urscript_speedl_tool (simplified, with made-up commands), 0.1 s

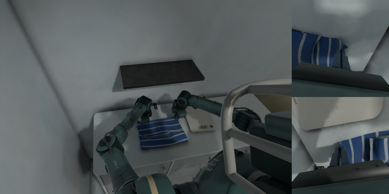R 231 824 611, -1 99 12, 20 12 -97, 7. L 16 824 566, -3 99 12, -19 -12 97, 3. Base. Camera 864, 3 73 69, 100 -4 0

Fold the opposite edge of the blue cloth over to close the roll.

right: speedl(in_tool([-0.006, 0.091, -0.184, 0.48, 0.03, 0.00]), a=5)
right: rq_move(241)
left: speedl(in_tool([-0.001, -0.087, -0.175, -0.51, 0.04, 0.00]), a=5)
left: rq_move(243)
set_base([0.000, 0.000, 0.00])
